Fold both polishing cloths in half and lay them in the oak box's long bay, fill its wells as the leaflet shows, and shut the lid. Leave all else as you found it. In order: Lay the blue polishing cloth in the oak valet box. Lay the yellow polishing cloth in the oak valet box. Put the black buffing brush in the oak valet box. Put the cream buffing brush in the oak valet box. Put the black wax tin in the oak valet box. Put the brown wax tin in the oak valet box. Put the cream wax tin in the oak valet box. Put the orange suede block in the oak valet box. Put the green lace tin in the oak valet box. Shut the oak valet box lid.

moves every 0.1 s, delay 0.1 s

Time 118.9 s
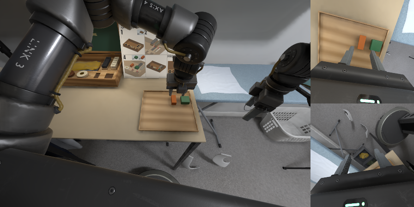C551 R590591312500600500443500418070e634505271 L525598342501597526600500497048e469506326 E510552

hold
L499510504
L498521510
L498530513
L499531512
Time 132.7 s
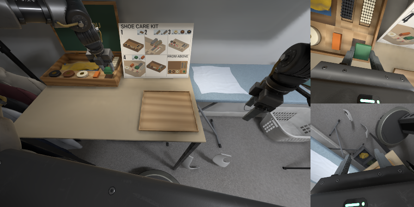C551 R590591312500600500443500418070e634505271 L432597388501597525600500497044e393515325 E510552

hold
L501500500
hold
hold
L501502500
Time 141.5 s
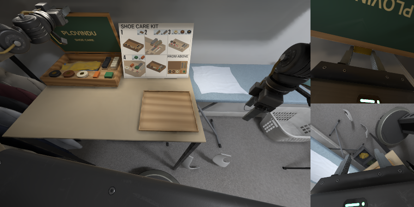C551 R590591312500600500443500418070e634505271 L390535420504495600400500504050e355544297 E510552

L498527453486500500500
L498530454486500500500
L498533457486500500500
L499536460486500500500
L499541462486500500500
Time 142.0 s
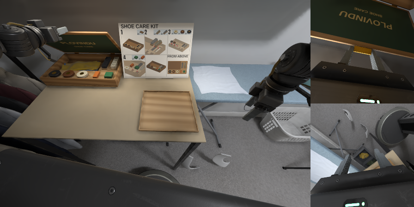C552 R590591311500600500443500418070e634505271 L389550398504519598400500504050e347546281 E510552

L499543464486500500500
L499545467485500500500
L499547471486500500500
L499549475486500500500
L499548479487500500500
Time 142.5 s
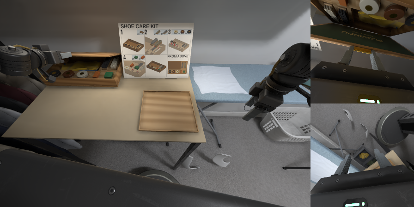C552 R590591311500600500443500418070e634505271 L388573383503540591400500504050e344548271 E510552

L499545483488500500500
L499539487490500500500
L500532491491500501500
L499526493492500500500
L499523495494500500500
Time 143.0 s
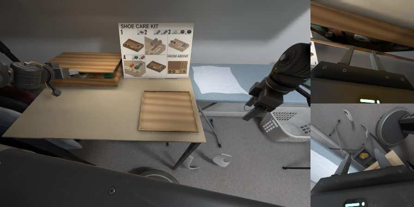C552 R590591311500600500443500418070e634505271 L388592377503555583400500504049e344549271 E510552

L500520496495500500500
L500518496495500500500
L500514497495500500500
hold
hold
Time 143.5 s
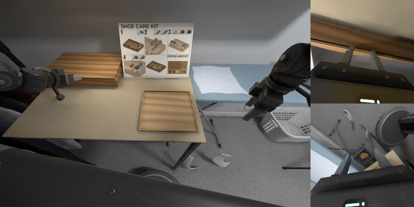C552 R590591311500600500443500418070e634505271 L388601376503561579400500504050e345550273 E510552

hold
L499500498500500500516
hold
hold
L500499499
L501498500500500500505
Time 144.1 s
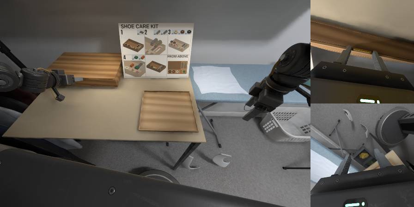C551 R590591312500600500443500418070e634505271 L388601376503561579400500504066e345550273 E510552

L506490497499500500500
L511478493498500500505
L516469490
L517465489498500500504
L516468490
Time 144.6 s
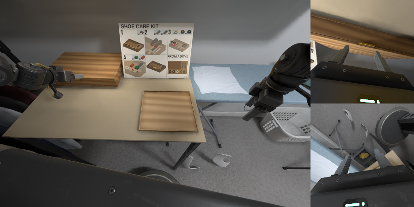C551 R590591312500600500443500418070e634505271 L391594374503562578400500504076e345549275 E510552

L513473492498500500500
L508485495
L503494498
hold
hold
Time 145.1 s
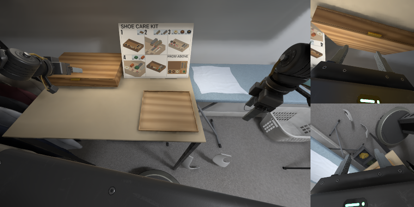C551 R590591312500600500443500418070e634505271 L396584370503564577400500504080e347546280 E510552

hold
hold
hold
hold
hold
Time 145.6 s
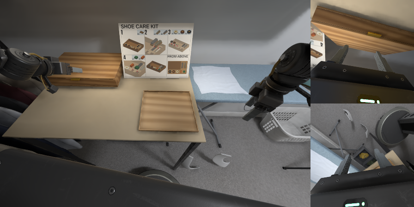C551 R590591312500600500443500418070e634505271 L396584370503564577400500504080e347546280 E510552

hold
hold
hold
hold
hold
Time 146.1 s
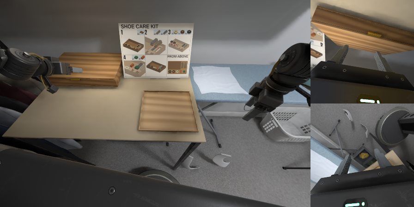C551 R590591312500600500443500418070e634505271 L396584370503564577400500504080e347546280 E510552

done
